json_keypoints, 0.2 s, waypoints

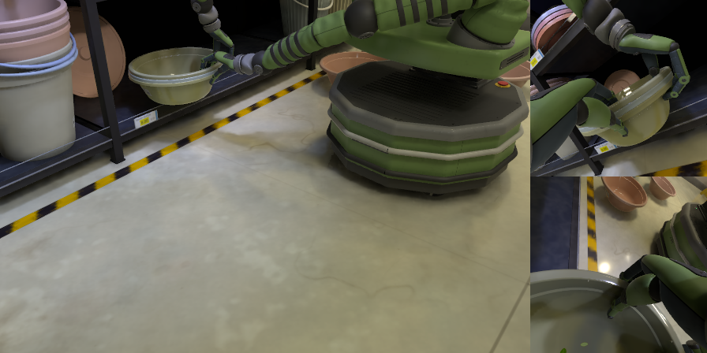R 335 -693 243, 26 -12 -96, -86 42 -29, 8, tips 15 23 148, 24 47 144, 6 46 143. L 429 -602 248, 16 -63 -76, -20 74 -65, 17, tips 15 -33 148, 23 -64 145, 6 -66 145. Camera 1478 771 892, -59 -62 -52, -72 69 -1
{"right": {"points": [302.9, -678.5, 357.4, 346.6, -698.9, 246.6, 322.5, -687.2, 238.5], "thumb": [14.8, 23.5, 148.5], "index": [23.7, 46.6, 143.8], "middle": [5.5, 46.3, 143.5]}, "left": {"points": [409.0, -526.9, 338.9, 425.0, -588.7, 235.7, 432.2, -615.7, 259.5], "thumb": [14.5, -33.2, 148.4], "index": [23.4, -64.2, 144.7], "middle": [6.1, -65.7, 145.0]}}

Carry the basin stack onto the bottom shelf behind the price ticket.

{"right": {"points": [297.3, -682.7, 352.3, 338.7, -703.1, 241.1, 321.7, -694.7, 235.0], "thumb": [16.3, 54.6, 144.5], "index": [16.3, 21.9, 129.6], "middle": [5.1, 34.6, 137.3]}, "left": {"points": [406.2, -533.3, 332.3, 423.3, -600.0, 233.4, 427.3, -616.2, 247.4], "thumb": [17.2, -61.1, 142.9], "index": [20.4, -38.6, 134.2], "middle": [5.4, -49.8, 138.1]}}
